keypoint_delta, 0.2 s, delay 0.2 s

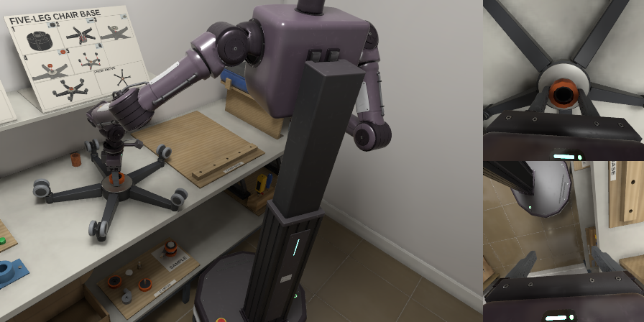R 357 785 1292, 0 100 0, -65 0 76, 110. L -356 888 1050, 0 100 0, 20 0 -98, 54. Base. Camera 961, 8 58 81, 99 -13 0

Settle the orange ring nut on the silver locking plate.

R501500500500500500500500500 L500502499505500485497500516 B500500500
